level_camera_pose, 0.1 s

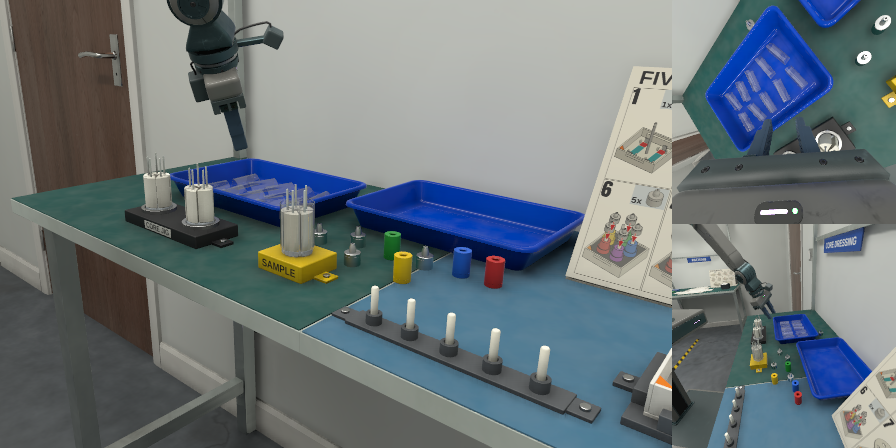R -151 159 912, 14 91 40, 27 35 -90, 33. Base. Camera 304, 1 31 95, 100 -2 0
R462540478514591540527535410033 B500500500

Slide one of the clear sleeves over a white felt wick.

R465547486528588538556517419033
